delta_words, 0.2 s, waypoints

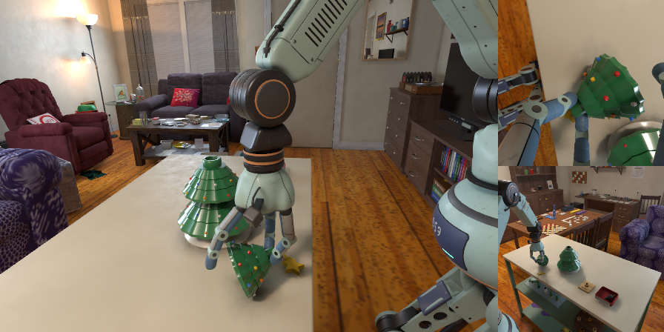R 22 301 419, 3 100 0, -74 2 67, 72, tips 0 -15 150, 81 47 139, -19 13 150. Base. Camera 1176, -1 34 94, 100 3 0

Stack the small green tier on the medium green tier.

R left 3 up 3 tipaway 3 tipright 8 close 15t500505498i500500500m504495498
